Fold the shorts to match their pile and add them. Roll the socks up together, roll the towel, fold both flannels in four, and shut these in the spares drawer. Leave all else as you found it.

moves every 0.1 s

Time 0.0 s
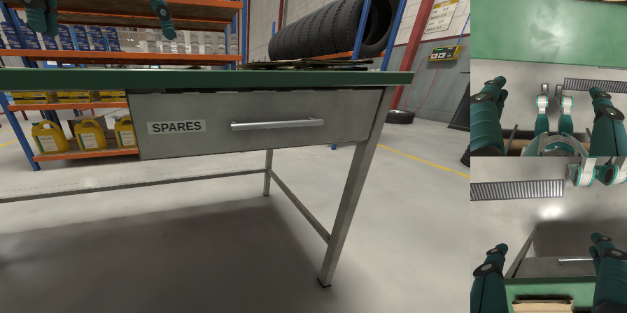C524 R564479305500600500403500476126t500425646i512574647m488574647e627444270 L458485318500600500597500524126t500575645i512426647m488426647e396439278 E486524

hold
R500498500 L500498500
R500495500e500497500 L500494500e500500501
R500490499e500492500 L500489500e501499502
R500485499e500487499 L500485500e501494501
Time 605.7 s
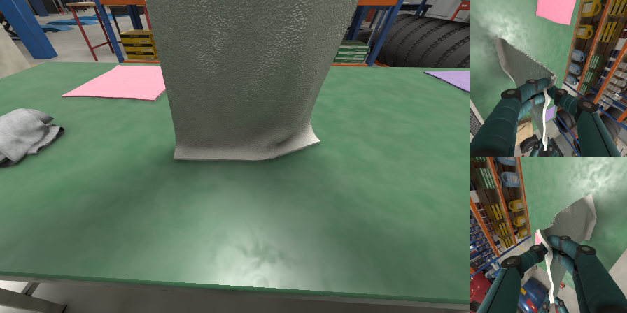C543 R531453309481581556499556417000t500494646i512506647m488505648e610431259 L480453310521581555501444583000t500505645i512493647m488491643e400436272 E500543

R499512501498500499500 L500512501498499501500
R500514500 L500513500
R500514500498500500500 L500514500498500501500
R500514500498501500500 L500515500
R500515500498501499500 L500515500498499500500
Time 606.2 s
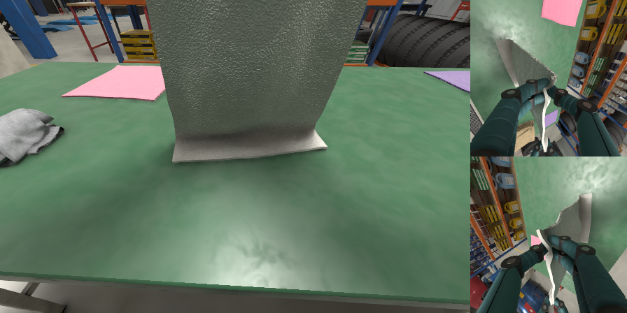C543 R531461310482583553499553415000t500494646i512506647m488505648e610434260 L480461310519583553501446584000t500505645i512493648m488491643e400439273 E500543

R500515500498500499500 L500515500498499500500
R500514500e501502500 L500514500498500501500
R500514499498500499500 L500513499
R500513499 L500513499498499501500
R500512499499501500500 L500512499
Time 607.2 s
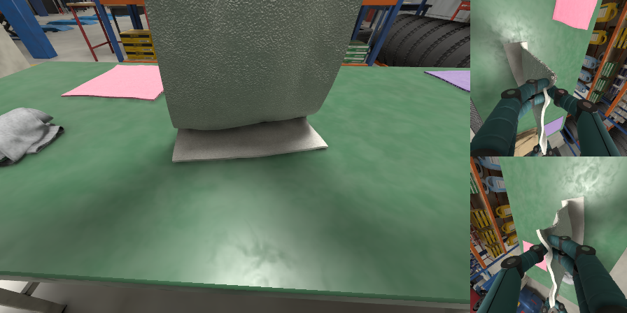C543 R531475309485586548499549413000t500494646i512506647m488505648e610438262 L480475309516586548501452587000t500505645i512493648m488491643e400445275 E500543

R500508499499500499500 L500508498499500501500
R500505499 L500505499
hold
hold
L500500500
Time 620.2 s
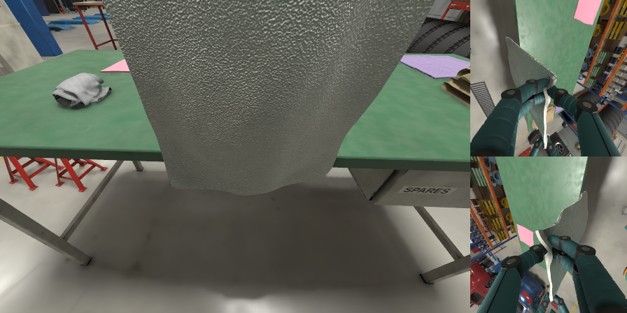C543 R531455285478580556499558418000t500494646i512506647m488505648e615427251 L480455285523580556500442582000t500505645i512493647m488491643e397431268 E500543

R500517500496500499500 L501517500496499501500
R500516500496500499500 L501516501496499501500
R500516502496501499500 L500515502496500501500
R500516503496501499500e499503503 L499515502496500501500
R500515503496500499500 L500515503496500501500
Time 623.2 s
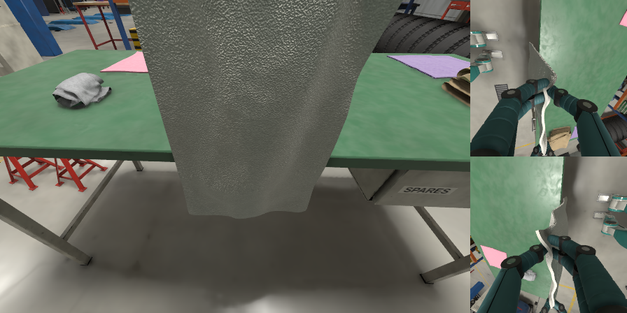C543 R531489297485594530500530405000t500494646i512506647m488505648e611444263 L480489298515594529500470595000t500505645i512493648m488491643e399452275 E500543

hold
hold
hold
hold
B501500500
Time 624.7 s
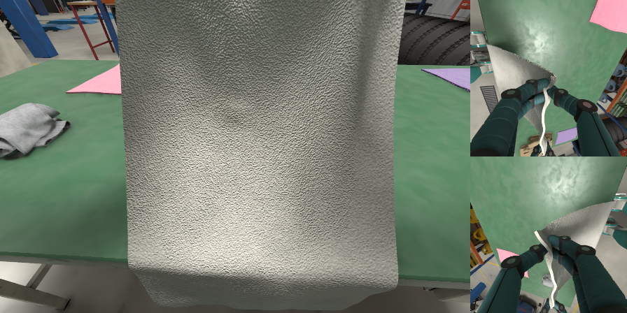C543 R531489298485594529499529404000t500494646i512506647m488505648e611443260 L480489298515595529500471596000t500505645i512493648m488491643e399452272 E500543

B527500500
B514500500
hold
hold
hold
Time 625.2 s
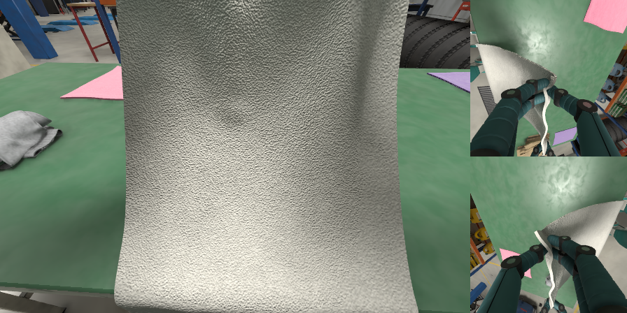C543 R531489297485594530500530405000t500494646i512506647m488505648e611444264 L480489298515594530500470595000t500505645i512493648m488491643e399452276 E500543

hold
hold
hold
hold
hold
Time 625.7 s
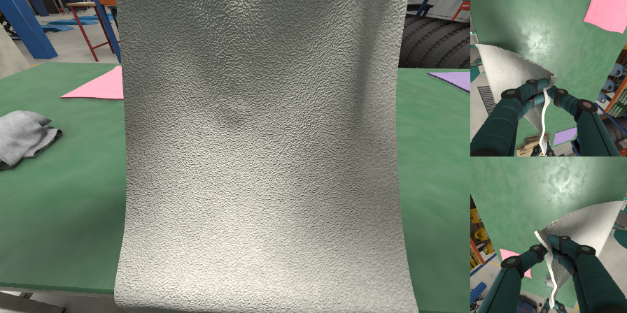C543 R531489297485594530500530405000t500494646i512506647m488505648e611444263 L480489298515594530500470595000t500505645i512493648m488491643e399452275 E500543

hold
R500506505 L500506505
R500511509 L500511509
R500513511 L500513511
R500512512 L500513512
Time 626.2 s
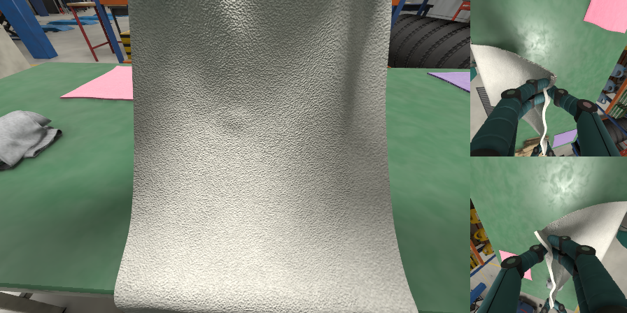C543 R531494301485594529500530404000t500494646i512506647m488505648e611446264 L480494302515594529500470595000t500505645i512493648m488491643e399455276 E500543

R500514513500500499500 L500514513500500501500
R500515513 L500515514
R500516514 L500516515
R500516515500501500500 L501516515
R499516516 L500516515
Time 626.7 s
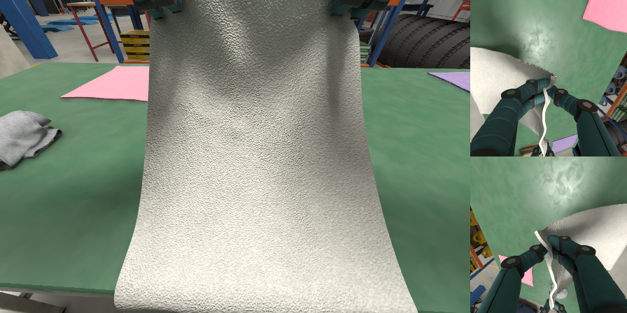C543 R531502309486595529499529404000t500494646i512506647m488505648e609451267 L480502310514595529501471596000t500505645i512493648m488491643e400460277 E500543

R500516516 L500516517
R500516517501500499500 L500516517500500501500
R500517518 L500517517
R500517518 L500517518
R500516518500501500500 L500516519
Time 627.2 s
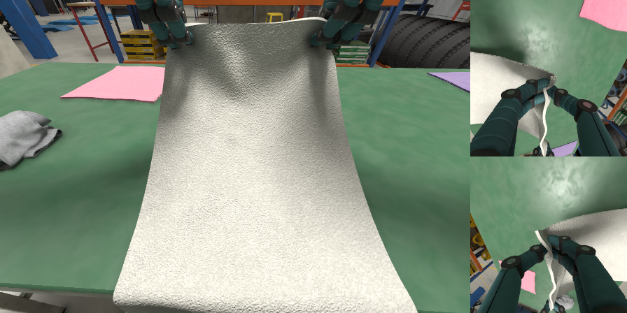C543 R531512319487595529499530404000t500494646i512506647m488505648e606457270 L481512320513595529501471596000t500505645i512493648m488491643e403465278 E500543

R500516518 L500516518
R500516518500500499500 L500516518501500501500
R499516518 L501516519
R499515519 L500515519
R500515519 L500515518
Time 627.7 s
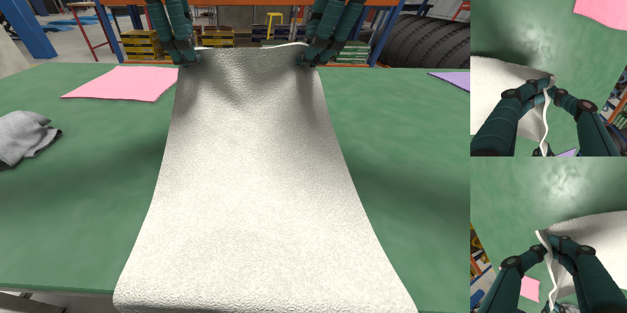C543 R531520330488595529499529404000t500494646i512506647m488505648e601462273 L481521330512595529501470596000t500505645i512493648m488491643e406470280 E500543

R500514518501501499500 L500514519500500500500
R500513518 L500513518
R500513518 L500513518500500501500
R500513517e490504505 L500513518
R500512517 L501512517
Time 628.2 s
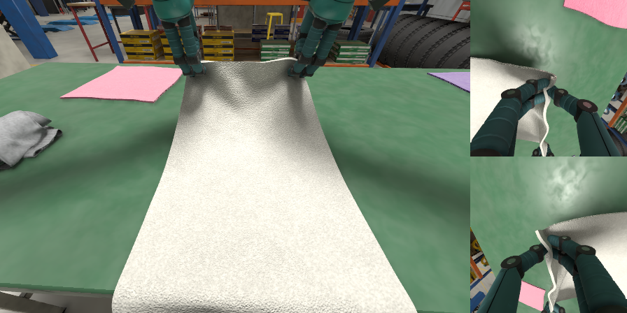C543 R531528340490595530499530405000t500494646i512506647m488505648e596466276 L481528340511595529502471596000t500505645i512493648m488491643e412473281 E500543

R500510516500500499500 L500511515
R500510515 L500510514
R500509514 L500509514501499500500
R500508512 L500508513
R500505507 L500505507500500501500
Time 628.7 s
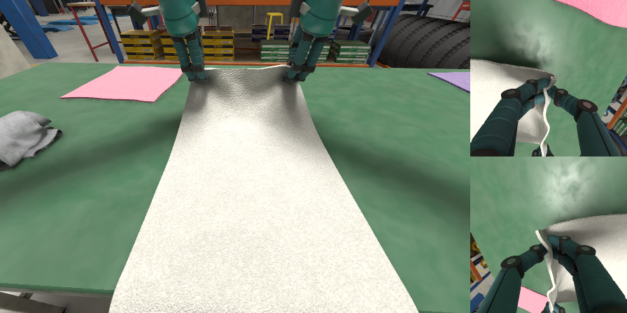C543 R531533347490595529499529404000t500494646i512506647m488505648e590469279 L481533348511595529501471596000t500505645i512493648m488491643e417476282 E500543

L500501502
hold
R500500500
L500500500
hold
hold
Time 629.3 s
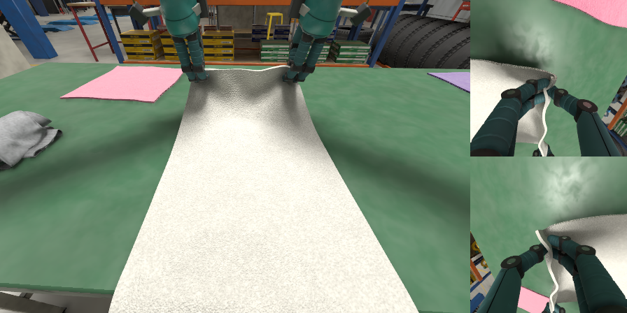C543 R532533347490595530499530404000t500494646i512506647m488505648e590470279 L481533348510595529501471596000t500505645i512493648m488491643e418476283 E500543

hold
hold
hold
R500501497503500500500 L500501498503500499500
R500503494506499501500 L500503495506500499500
R501504492508499502500 L499504492508501499500
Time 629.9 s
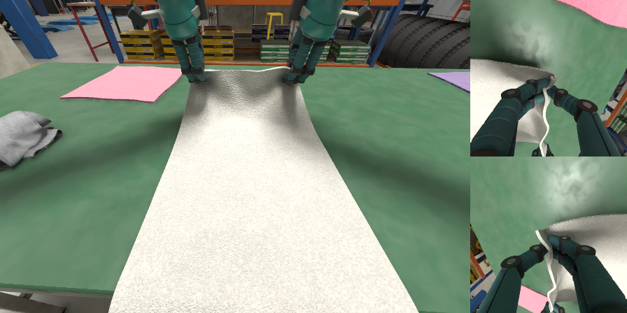C543 R532534346490594534499534406000t500494646i512506647m488505648e593470278 L481534347511594533501466594000t500505645i512493648m488491643e415477282 E500543

R500504492509499502500 L500504491509501498500
R500505491509499502500 L500505491509501498500
R500506490509499502500 L500506491510501498500
R500506490510499502500 L500507489510501498500
R500507490510499503500 L499507489510501497500
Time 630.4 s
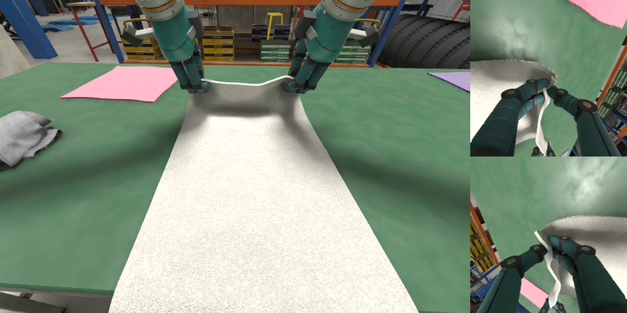C543 R531536342486585550499550414000t500494646i512506647m488505648e601473273 L481537342515585550501450586000t500505645i512493648m488491643e406481278 E500543

R500509489509498503500 L500508489509502497500
R501509489509498503500 L500509489509503497500
R500509490509498503500 L500509490509503496500e487510490
R501509490509498503500 L499510490508502497500
R500509490508497503500 L499510490508502497500
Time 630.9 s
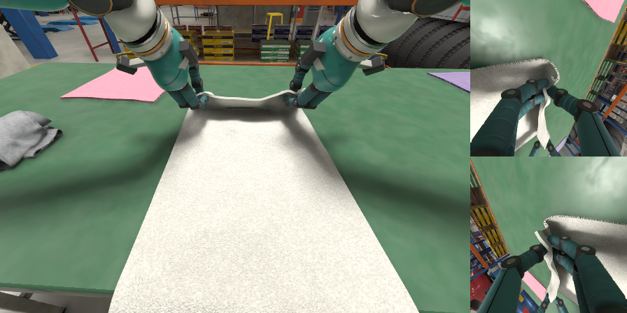C543 R532541336480575563499565424000t500494646i512506647m488505647e608481267 L481541337522575563501436576000t500505645i512493648m488491643e399487272 E500543

R500510491508497503500e509512489 L500509491508502497500
R500509492507498503500 L499509492507502497500
R500508492506499502500 L500508492506502498500
R500505495
R500502498501499501500
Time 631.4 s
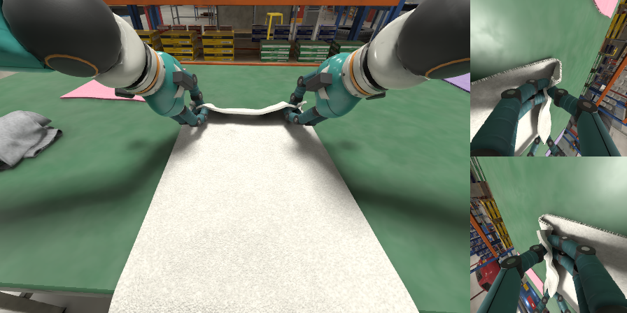C543 R531545332475566571499573432000t500494646i512506647m488505647e611487262 L481545333527566570501427569000t500505645i512493648m488491643e395494267 E500543

L500500500
R501501501500500500500 L500501500
R500500500
hold
hold
hold
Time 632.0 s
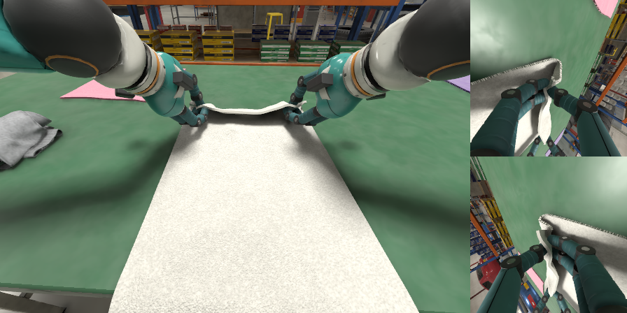C543 R531545332474566571499573432000t500494646i512506647m488505647e611487261 L481545333527566570501427569000t500505645i512493648m488491643e395494267 E500543

R500499502
R500497503t500519488i500486492m500485491
R500496503t500502496i500500497m500500497
R500497503t500486499i500513499m500514499
R500497503t500481500i500517500m500518500
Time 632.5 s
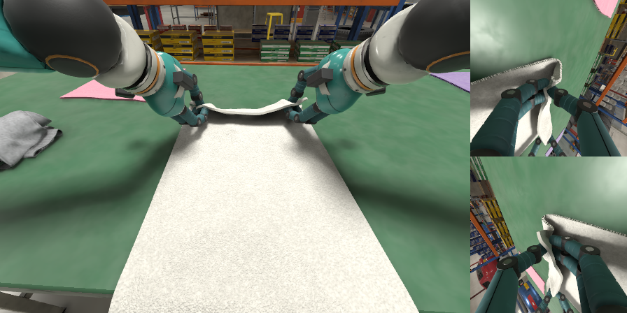C543 R531544333474566571499573432005t500489644i512511646m488511646e611486262 L481545333527566570501427569000t500505645i512493648m488491643e395494267 E500543

R500497503t500480501i500518501m500519500
R500497503t500490501i500509501m500510501
R500497503t500497500i500503500m500503500
Rt500501500
Ri500499500
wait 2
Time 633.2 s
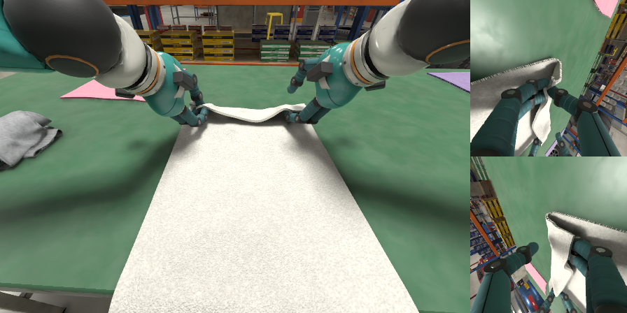C543 R531542335474566571499573432031t500476645i512523647m488524647e611485262 L481545333527566570501427569000t500505645i512493648m488491643e395494267 E500543

R502500496499500500500
R504500491497500500500
R506500489496499501500
R507499488496499501500
R507500488495499501500
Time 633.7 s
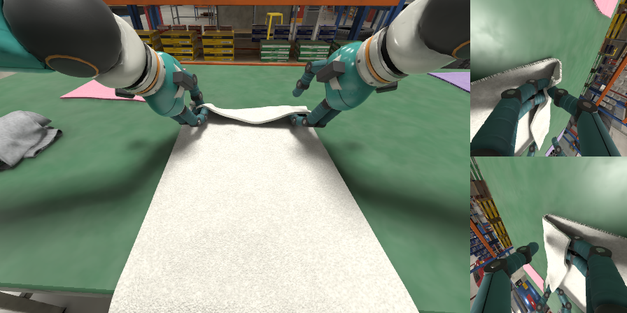C543 R534542330473569567499570428031t500476645i512523647m488524647e614483260 L481545333527566570501427569000t500505645i512493648m488491643e395494267 E500543

R506500488495499501500e507489496
R506500489496499500500
R505499491497500500500
R502500494
R501500498499500500500
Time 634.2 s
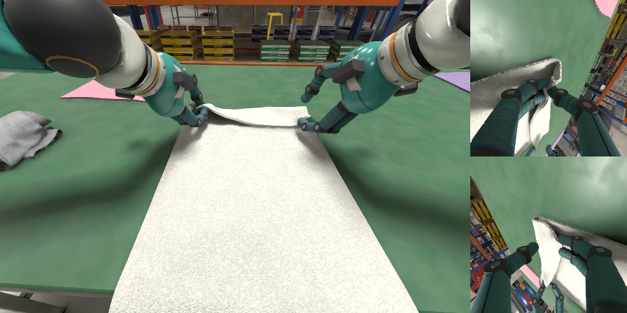C543 R536543325472573562499565424031t500476645i512523647m488523647e617479258 L481545333527566570501427569000t500505645i512493648m488491643e395494267 E500543

hold
hold
R499500503
R499501506
R498501507
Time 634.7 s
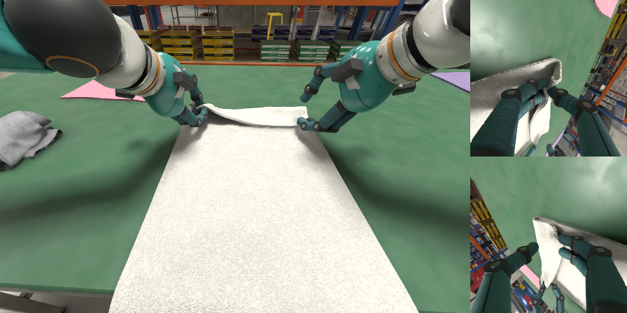C543 R536543326472573562499564423031t500476645i512523647m488523647e617479259 L481545333527566570501427569000t500505645i512493648m488491643e395494267 E500543

R498501507
R498501506
R499501505
R500501503
R500500501
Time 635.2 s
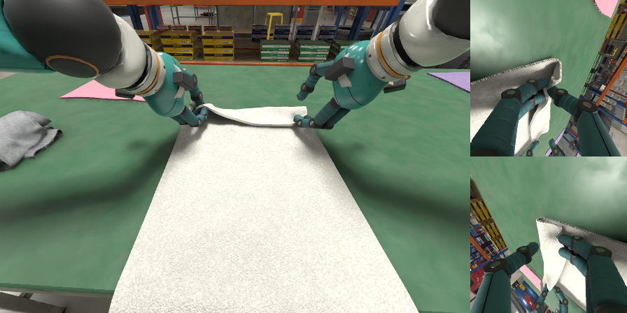C543 R535543329472573562499564423031t500476645i512523647m488523647e615480260 L481545333527566570501427569000t500505645i512493648m488491643e395494267 E500543

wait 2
R500501499t500505500i500495500m500495500
R500502497
R500503497t500505500i500495500m500495500
R500502497t500505500i500495500m500495500
R500502497t500505500i500495500m500495500
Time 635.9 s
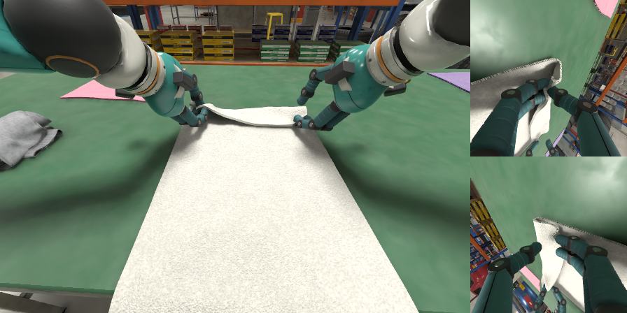C543 R535544328472573562499564423020t500481645i512518647m488518647e615481260 L481545333527566570501427569000t500505645i512493648m488491643e395494267 E500543

R500502497t500505500i500495500m500495500
R500502497t500505500i500495500m500495500
R500502497t500505500i500495500m500495500
Rt500505500i500495500m500495500
Rt500505500i500495500m500495500
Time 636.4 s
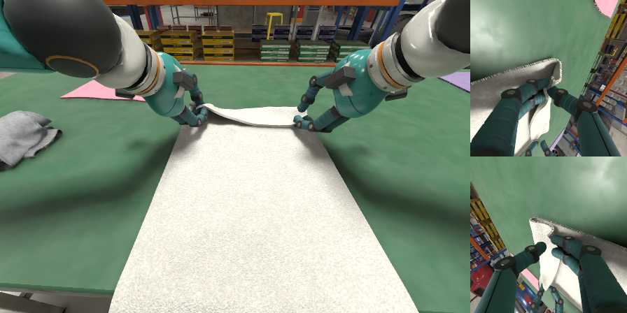C543 R535545326472573562499564423005t500489645i512511647m488511647e616481259 L481545333527566570501427569000t500505645i512493648m488491643e395494267 E500543

Rt500505500i500495500m500495500
Rt500505500i500495500m500495500
Rt500505500i500494500m500495500
Rt500505500i500494500m500495500
Rt500505500i500495500m500494500
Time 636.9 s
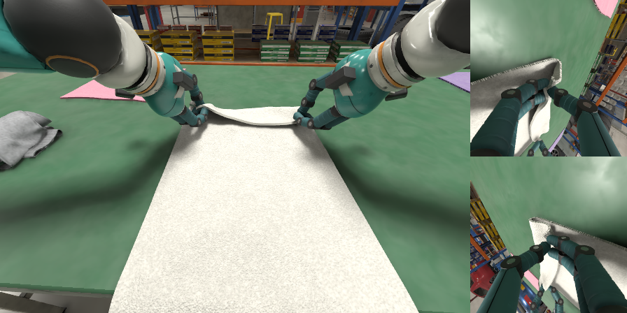C543 R535545326472573562499564423000t500495646i512505647m488505647e616481259 L481545333527566570501427569000t500505645i512493648m488491643e395494267 E500543

Rt500506497i500494497m500495497
Rt500515492i500487494m500488494
Rt500523486i500481490m500482490
Rt500524485i500480489m500481490
Rt500523486
hold
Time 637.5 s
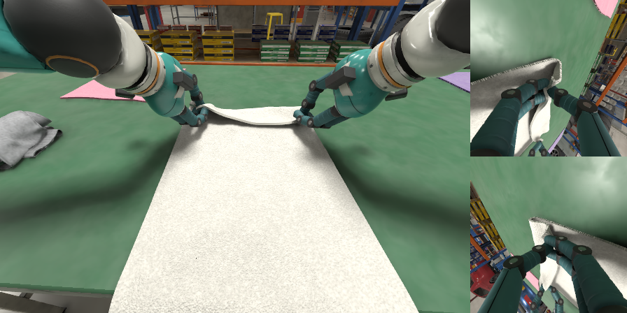C543 R535545326472573562499564423000t500499644i512501647m488502646e616481259 L481545333527566570501427569000t500505645i512493648m488491643e395494267 E500543

R500499501499500500500t500519488i500483491m500484492
R501494506496501499500t500506494i500495495m500496496
R501491509493502497500t500488500i500511500m500511500
R500492508492502496500t500484500i500515500m500518500e490482514
R500496505491502497500t500483501m500517501e490484513
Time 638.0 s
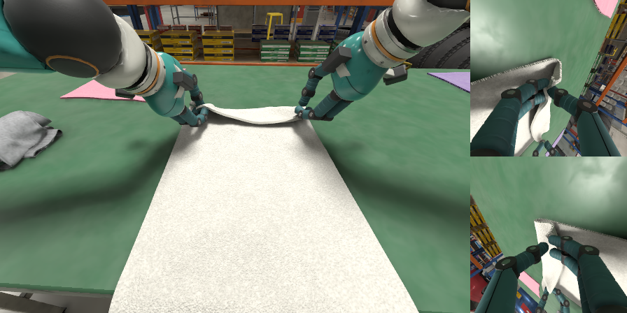C543 R536542329476580555499556417006t500488644i512511646m488512646e613476263 L481545333527566570501427569000t500505645i512493648m488491643e395494267 E500543

R500498504491501497500t500486502i500513501m500512501
R500499503492501497500
R500499503492501497500
R500500502491501497500t500499500
R500500502491501498500m500501500
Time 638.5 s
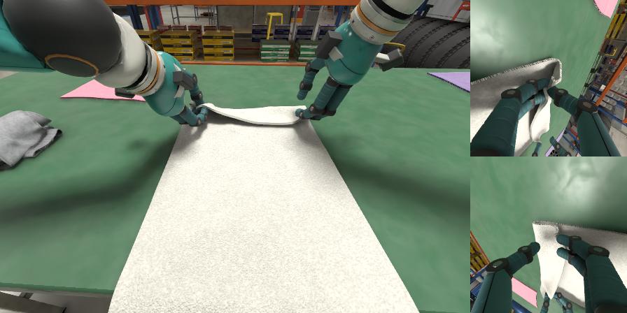C543 R536542330481589541500542409026t500478645i512520647m488520646e608471268 L481545333527566570501427569000t500505645i512493648m488491643e395494267 E500543

R500501502492501498500
R500501502492501497500
R500502501492501497500
R500503502492501497500
R500504502492501497500
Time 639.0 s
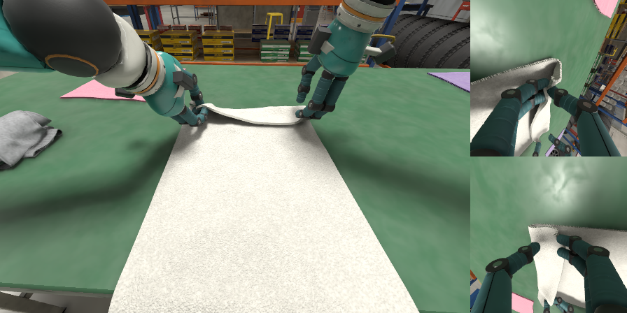C543 R536543331486595526500527404026t500478645i512521647m488521646e603470272 L481545333527566570501427569000t500505645i512493648m488491643e395494267 E500543

R500504501491501498500
R499504501491501498500
R500505502492501497500
R500505501493500497500
R500503500
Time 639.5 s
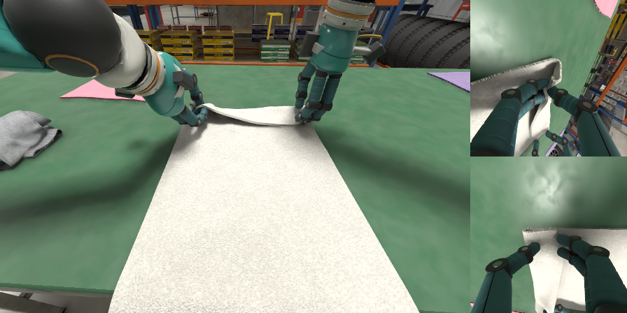C543 R536546331490599512499512401026t500478645i512521647m488521646e596471276 L481545333527566570501427569000t500505645i512493648m488491643e395494267 E500543

hold
hold
R501502501497501500500
R501503503493501500500
R501503503492500500500
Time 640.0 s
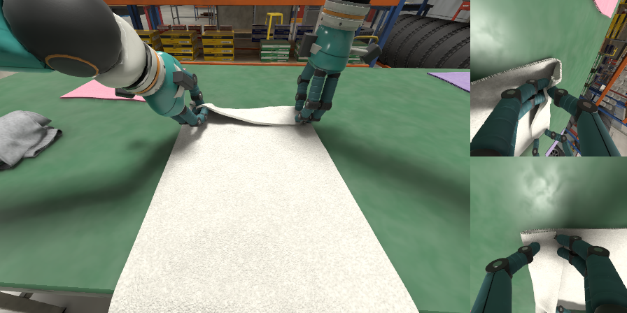C543 R536547332490599505499505400026t500478645i512521647m488521646e593472277 L481545333527566570501427569000t500505645i512493648m488491643e395494267 E500543

R502502502493500500500
R501501501496500500500
hold
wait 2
R500501501t500505500i500494500m500495500
R500500502
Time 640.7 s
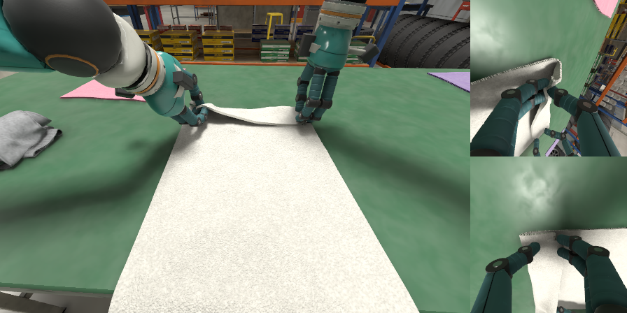C543 R537547332490600500499500400025t500479645i512520647m488520646e591473278 L481545333527566570501427569000t500505645i512493648m488491643e395494267 E500543

R500500503
R500500503t500505500i500494500m500495500
R500500502t500505500i500494500m500495500
R500499502i500494500m500495500
R500499503t500505500i500494499m500495500
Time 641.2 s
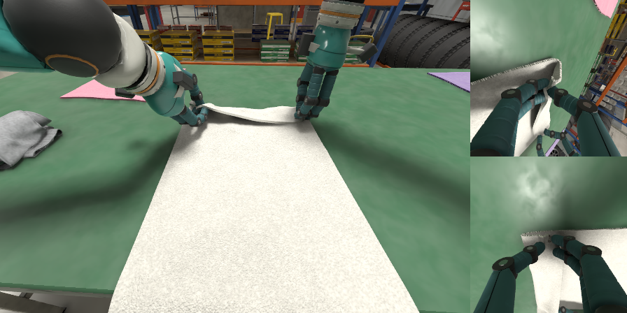C543 R537547333490600500499500400009t500486645i512512647m488513647e590473279 L481545333527566570501427569000t500505645i512493648m488491643e395494267 E500543

R500500503t500505500i500494499m500495500
Ri500494499m500495500
Rt500505500i500495500m500495500
R500500500t500505500i500495500m500495500
Rt500505500i500494500m500495500
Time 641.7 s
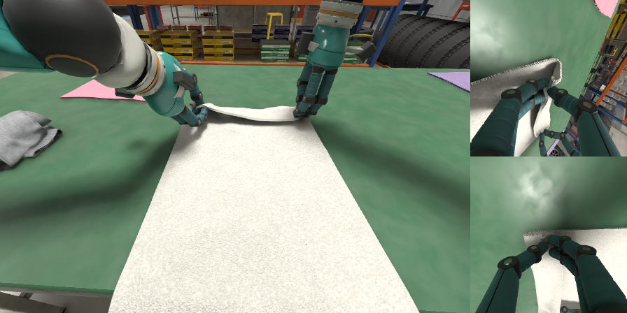C543 R537547334490600500499500400000t500492646i512507647m488506647e589473279 L481545333527566570501427569000t500505645i512493648m488491643e395494267 E500543

Rt500506500i500493499m500495500
Rt500503499i500496499m500499500
Rt500512495i500489495m500492497
Rt500521489i500482491m500485493
Rt500526485i500478488m500481490
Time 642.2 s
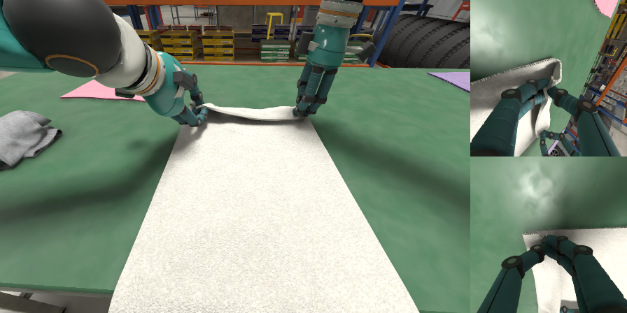C543 R537547334490600500499500400000t500497645i512500646m488503647e589473279 L481545333527566570501427569000t500505645i512493648m488491643e395494267 E500543

Rt500522486
Ri500486492
hold
R500499502t500519488 L500499502
R500495508 L500497508
R501492512 L500495513
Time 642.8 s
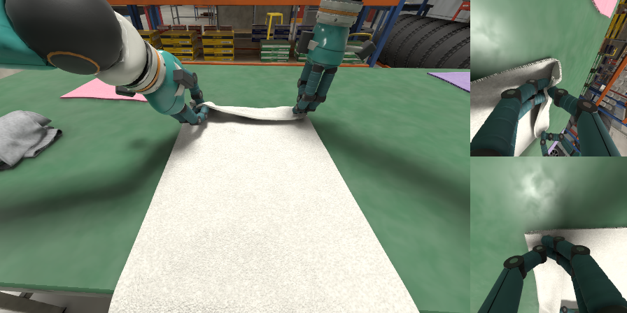C543 R537546336490600500499500400000t500500644i512497645m488502646e588473280 L481544334527566570501427569000t500505645i512493648m488491643e396493267 E500543

R501493513 L500495515
R501496512502500500500 L500497514
R501498510505500500500 L500498511
R501500508507500501500 L500499509e502496503
R501501506508500501500t500495502i500507502m500502500 L500500508e503496503
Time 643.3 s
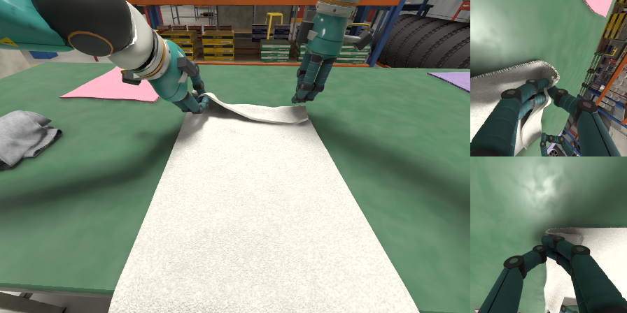C543 R537544342490599507499506400000t500500644i512497645m488502646e587472280 L481543341527566570501427569000t500505645i512493648m488491643e398491270 E500543

R501501505509500501500 L500501508e503498502
R500501505509499501500m500502500 L500502507e502500502
R500502504508500500500t500496501i500505502m500501500e508497497 L500503505e502501501
R500503503508500500500i500505502e508497497 L500503504e502501501
R500501503508500501500 L500502503
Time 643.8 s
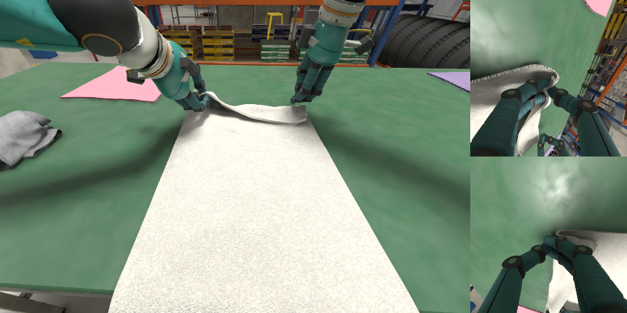C543 R538544345489597523499523403000t500498644i512500645m488505647e592471278 L481544345527566570501427568000t500505645i512493648m488491643e399491271 E500543

R500504500506500501500t500496501 L500504501
R500502500505500501500t500496500i500506501 L500503501501500500500
Rm500499499 L500502501
R500501499
Rt500498500i500505502m500498499
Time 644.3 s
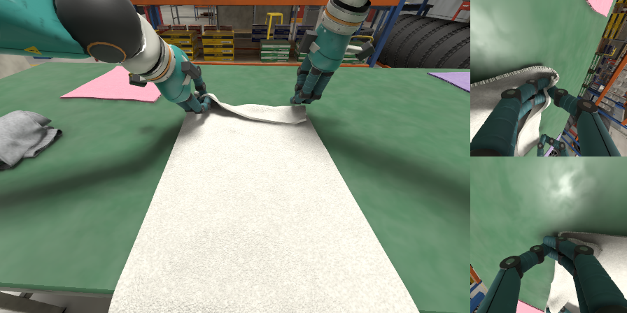C543 R538546345488595529499530404000t500497643i512500644m488503646e595471277 L481545345527566570501427568000t500505645i512493648m488491643e400492270 E500543

Rt500497500m500499500
Ri500506502
hold
R499497496500500499500t500497501i500507503
R498492491501500498500t500496501
R497489487i500508503
R496490485501501499500
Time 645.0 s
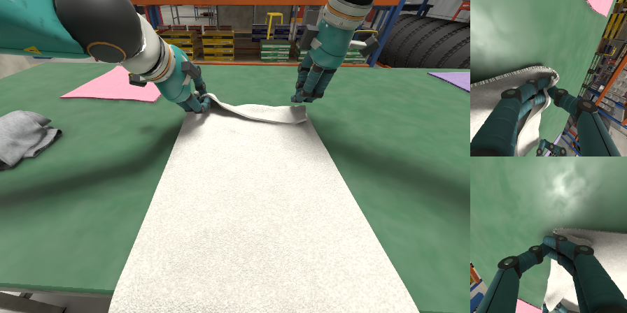C543 R537543341490595530499530405000t500496642i512500644m488503646e597469276 L481545345527566570501427568000t500505645i512493648m488491643e400492270 E500543

R496492485502501498500t500496501i500508503
R496493484502500498500
R496495483501501498500
R496497483501501497500
R496499482t500499500i500501501
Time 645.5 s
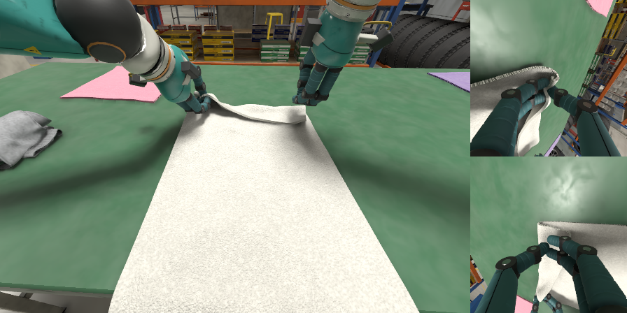C543 R535539332494594534499534406000t500493643i512507646m488503646e599467275 L481545345527566570501427568000t500505645i512493648m488491643e400492270 E500543

R497501482501500499500t500508495i500492496m500493496
R498506482t500516490i500484492m500487493
R498510481t500517489i500484491m500486492e503502498
R498512483t500509495i500492496m500492496
R498513488t500501500i500498500m500497499
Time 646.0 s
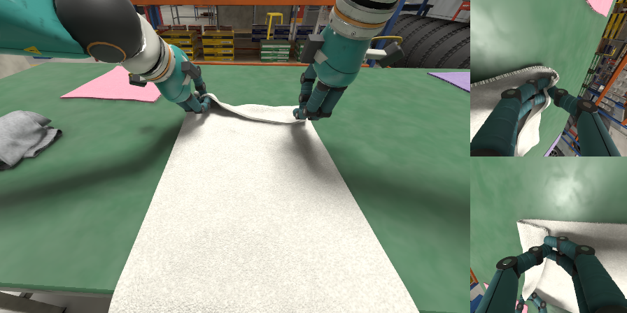C543 R533543323495594535499535406000t500497640i512501644m488500644e601467274 L481545345527566570501427568000t500505645i512493648m488491643e400492270 E500543

R499514493t500484504i500508503m500505502
R499512499t500486503i500506502m500503502
R500508502t500489502
Rt500502499i500497499m500497499
Rt500515494i500489495m500489494
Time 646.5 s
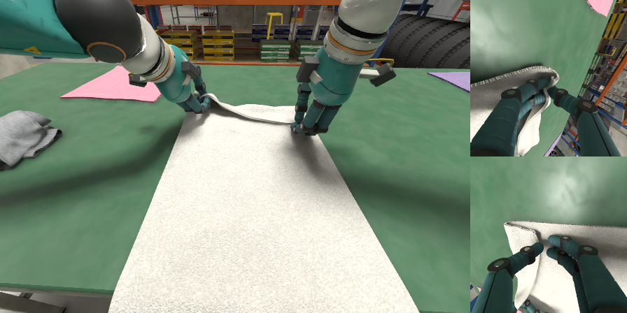C543 R533548321495594534499534406004t500484643i512507646m488503646e600471274 L481545345527566570501427568000t500505645i512493648m488491643e400492270 E500543

Rt500522490i500484492m500484491
Ri500487493
Rt500513494m500489494
R500500501
R500500505t500509496i500493497m500492496 L500498500
